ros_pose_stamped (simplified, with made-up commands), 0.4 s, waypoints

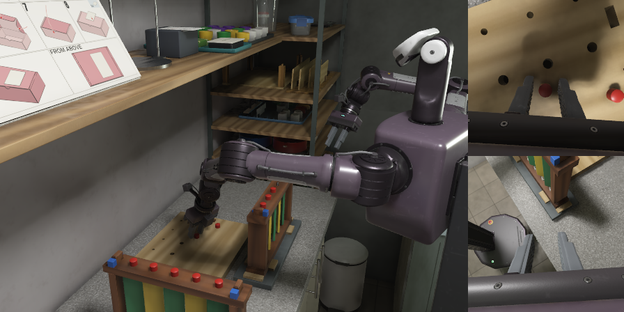R 451 -242 295, 5 61 -79, 100 -8 0, 30. L 668 236 43, 38 -1 -93, -2 -100 0, 32. Base. Camera -315 1049 828, 65 -66 -37, -71 -70 0
right_pose: {position: {x: 0.4509, y: -0.2422, z: 0.2949}, orientation: {x: -0.696, y: -0.640, z: -0.239, w: 0.221}}
right_gripper: {position: 0.0305}
left_pose: {position: {x: 0.6681, y: 0.2364, z: 0.0434}, orientation: {x: 0.981, y: -0.012, z: 0.193, w: 0.003}}
left_gripper: {position: 0.0321}
base: {forward: 0.0000, left: 0.0000, turn_left: 0.000}

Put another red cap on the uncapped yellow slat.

right_pose: {position: {x: 0.4508, y: -0.2421, z: 0.2950}, orientation: {x: -0.696, y: -0.640, z: -0.239, w: 0.221}}
left_pose: {position: {x: 0.6672, y: 0.2366, z: 0.0423}, orientation: {x: 0.981, y: -0.012, z: 0.193, w: 0.003}}
left_gripper: {position: 0.0001}
